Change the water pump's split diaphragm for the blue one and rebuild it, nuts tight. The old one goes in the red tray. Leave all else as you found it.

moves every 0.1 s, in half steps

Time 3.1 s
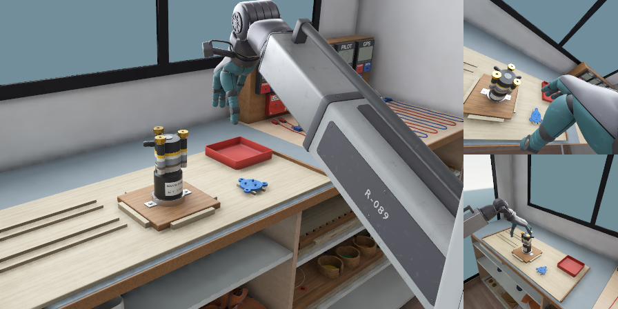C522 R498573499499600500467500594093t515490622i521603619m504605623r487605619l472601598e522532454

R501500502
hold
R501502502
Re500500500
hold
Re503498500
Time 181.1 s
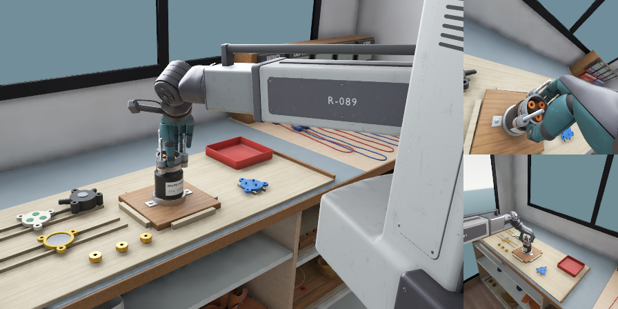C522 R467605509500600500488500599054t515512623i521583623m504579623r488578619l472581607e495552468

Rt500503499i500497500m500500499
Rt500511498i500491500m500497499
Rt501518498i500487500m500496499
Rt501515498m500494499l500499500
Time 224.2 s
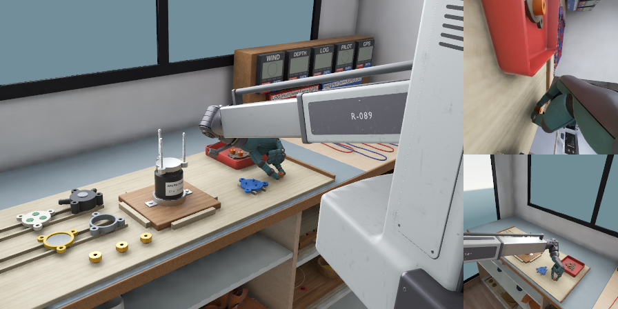C522 R537634552558566452563500577000t517535622i516563622m507534577r492530570l483531562e504590534

Rt500499500
Rt500499500i500501500r500500499
Rt500498500i500502500
R501496502t500497500i500503500
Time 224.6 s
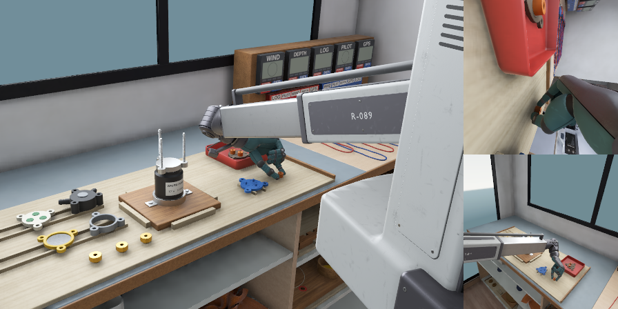C522 R537634552558566452563500577000t517533622i516564622m507534577r492530570l483531562e504590534

R501490502t500496500i500504500m500501503r499500502l500500502
R503480500501500502500t499494500i499505501m500501505r499501503l499501504
R503472500506500508500m500501506l499501505
R504474499518500522500t499497500m500501505r500501503
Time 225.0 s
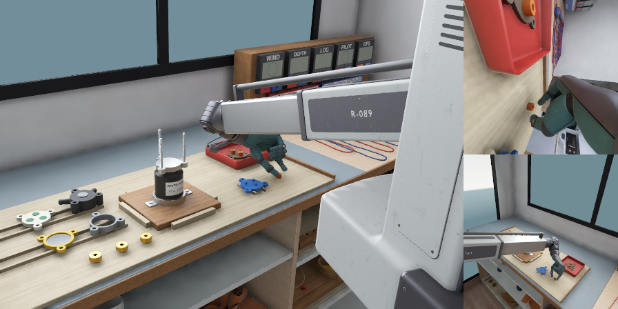C522 R537631552557568454563500577009t516528622i515569623m507535582r492530573l482531565e505586533

R506480498529500536500t499499500r500501503
R509484496536500543500i500499500m500501503r500501503l500501502
R509484496537500545500l500501502
R508486494537500545500r500500502l500501504
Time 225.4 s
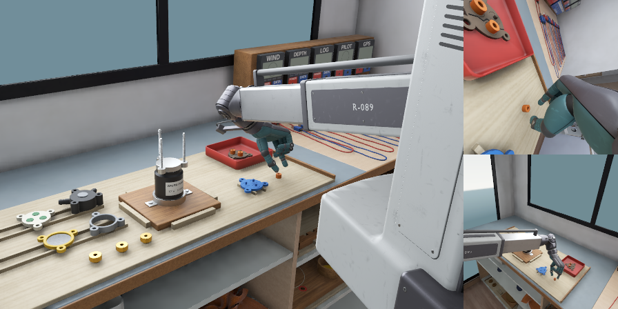C522 R537627552534590472564500577010t515527622i515569623m507536586r492531576l482532568e517574523

R508488494536500543500
R509490496533500538500l500500501
R508490497526498533500l501500501
R504494499519498523500
